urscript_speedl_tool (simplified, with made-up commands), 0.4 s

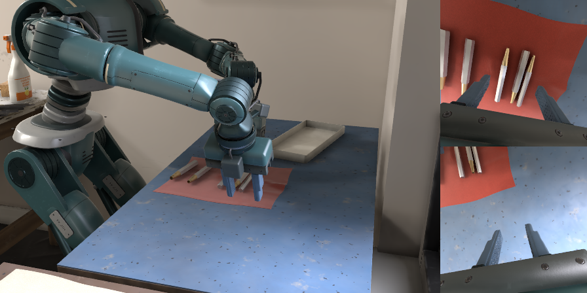R 49 390 902, 14 91 38, 93 0 -35, 42. L 47 430 1157, -1 100 -2, 94 1 -33, 83. Base. Camera 475, 0 32 95, 100 -1 0

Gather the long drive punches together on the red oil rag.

right: speedl(in_tool([0.000, 0.000, 0.000, 0.00, 0.00, 0.00]), a=5)
right: rq_move(156)
left: speedl(in_tool([0.000, 0.001, 0.027, 0.00, 0.00, 0.00]), a=5)
left: rq_move(63)
set_base([0.000, 0.000, 0.000])
